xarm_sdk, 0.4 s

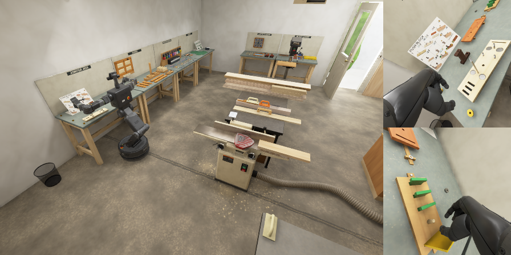R 575 -560 939, 13 -21 -97, 85 53 0, 11, tips 15 28 125, 15 65 125, 6 44 74, -10 40 66, -22 39 60. L 341 430 1066, 0 0 -100, -88 48 0, 19, tips 15 -23 124, 15 -71 125, 6 -43 74, -10 -40 66, -22 -40 59. Base. Camera -1990 1597 2289, 37 -72 -59, -89 -45 -1
right.set_servo_cartesian([574.7, -559.9, 939.1, 180.0, 14.1, 121.9])
right.set_gripper_position(100)
right.move_thumb(15.2, 28.1, 124.6)
right.move_index(15.3, 64.9, 125.2)
right.move_middle(6.5, 43.9, 74.3)
right.move_ring(-10.0, 39.9, 66.4)
right.move_little(-21.7, 38.9, 59.7)
left.set_servo_cartesian([340.5, 430.5, 1066.2, -180.0, -0.1, -118.5])
left.set_gripper_position(171)
left.move_thumb(14.9, -22.7, 124.3)
left.move_index(14.9, -70.9, 125.2)
left.move_middle(6.3, -43.1, 73.8)
left.move_ring(-10.1, -40.2, 66.2)
left.move_little(-21.7, -39.6, 59.1)
base.move(0.0, 0.0, 0.0)

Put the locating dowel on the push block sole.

right.set_servo_cartesian([569.5, -553.6, 919.8, 180.0, 14.6, 121.4])
right.move_thumb(15.3, 28.1, 124.7)
right.move_index(15.6, 65.3, 125.4)
right.move_middle(6.4, 43.9, 74.4)
right.move_little(-21.5, 38.9, 59.8)
left.set_servo_cartesian([340.5, 430.5, 1066.2, -180.0, -0.2, -118.5])
left.set_gripper_position(173)
left.move_thumb(15.5, -22.5, 124.3)
left.move_index(14.8, -69.9, 125.2)
left.move_middle(6.1, -43.3, 73.5)
left.move_ring(-10.2, -40.2, 65.6)
left.move_little(-21.8, -39.7, 59.1)
